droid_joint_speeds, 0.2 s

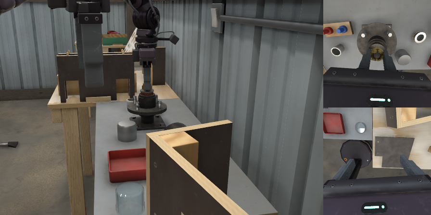R joints -5 135 21 118 -76 45 126, 390 -323 299, 0 0 -100, 14 -99 0, 110. L joints 115 37 -121 89 -75 20 134, 539 225 135, 0 0 -100, -9 -100 0, 28. Torso joints 702. Base. Camera 414 -759 382, 16 94 -31, 99 -17 1

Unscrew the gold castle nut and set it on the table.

[0.00, -0.02, -0.01, 0.01, 0.01, -0.02, 0.01, 0.00, -0.16, 0.05, 0.24, -0.03, -0.16, -0.14, 1.60, 0.65, 0.007, 0.000, 0.000, 0.00]
